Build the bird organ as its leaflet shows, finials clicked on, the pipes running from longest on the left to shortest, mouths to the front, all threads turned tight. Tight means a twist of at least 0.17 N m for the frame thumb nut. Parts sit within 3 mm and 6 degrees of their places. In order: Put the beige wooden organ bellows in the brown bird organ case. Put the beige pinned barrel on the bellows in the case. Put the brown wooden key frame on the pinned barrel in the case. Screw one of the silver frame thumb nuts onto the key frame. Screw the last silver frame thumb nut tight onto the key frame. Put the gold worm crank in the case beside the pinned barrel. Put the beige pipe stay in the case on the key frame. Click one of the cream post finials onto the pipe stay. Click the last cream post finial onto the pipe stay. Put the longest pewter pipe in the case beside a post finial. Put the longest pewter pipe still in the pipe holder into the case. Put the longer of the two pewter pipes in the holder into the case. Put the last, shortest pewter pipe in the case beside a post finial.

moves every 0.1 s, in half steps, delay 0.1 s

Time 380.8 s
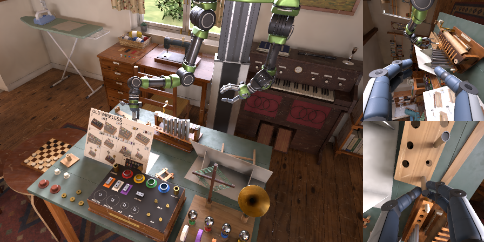C540 R436752556500600504502496600007t500488646i512513647m488511647e513705603 L568697548404527505527596504044t500531645i512469647m488470647e649707608

Rt500507497i500495498m500496498
Rt500509496i500495498m500496497
R499492498t500506497m500496498
R499470498t500506497i500494498m500495498
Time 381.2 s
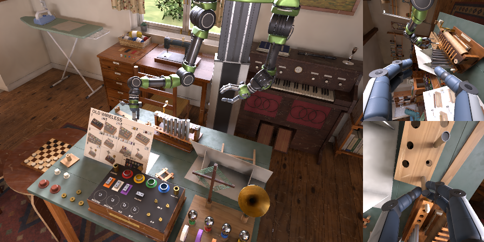C540 R436752556500600504502496600004t500489645i512513646m488510646e513705603 L568697548404527505527596504044t500531645i512469647m488470647e649707608

R499448496t500506498
R501436496
R505428495
R512420491502500500500t500507497
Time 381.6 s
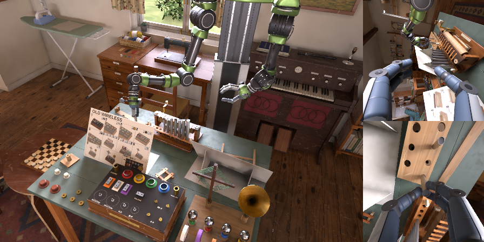C540 R436744555500600504502496600004t500490645i512512646m488510646e512704603 L568697548404527505527596504044t500531645i512469647m488470647e649707608

R535418482i500494498
R565420470502502499500
R597434463502502499500i500493498m500494498
R618448460t500508497
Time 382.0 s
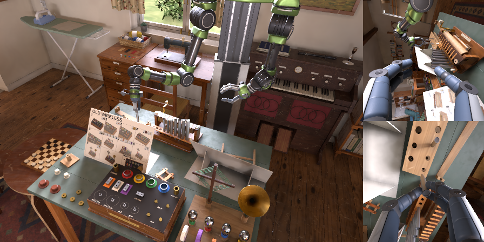C540 R441730553499600505503495600004t500490645i512512646m488510646e512704601 L568697548404527505527596504044t500531645i512469647m488470647e649707608

R632472463i500492497m500493498
R634492470502500499500
R622516480502502499500
R597540488
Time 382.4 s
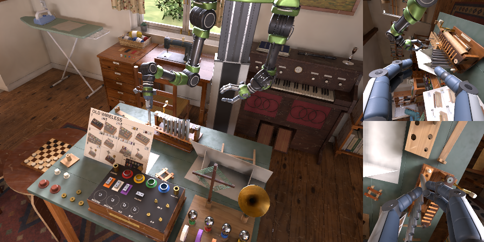C540 R465724547499600506503494600003t500490645i512512646m488509646e526707606 L568697548404527505527596504044t500531645i512469647m488470647e649707608

R563552494
R531550497
R511538498
hold
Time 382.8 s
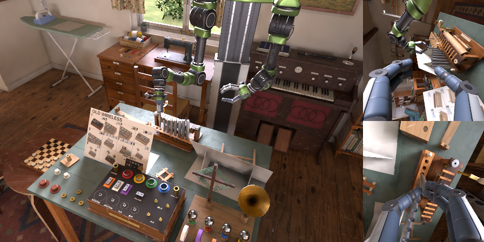C540 R475730546499600506504494600003t500490645i512512646m488509646e532708611 L569697548404527505527596504044t500531645i512469647m488470647e649707608

R499512498
hold
hold
hold
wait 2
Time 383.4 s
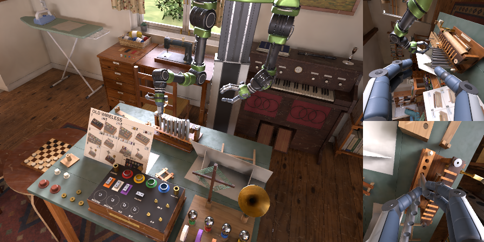C540 R476732546500600506504494600003t500490645i512512646m488509646e533708612 L568697548404527505527596504044t500531645i512469647m488470647e649707608

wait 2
R501510494504496501500
R503516495506492501500
R503528495
R501536496
R501538496
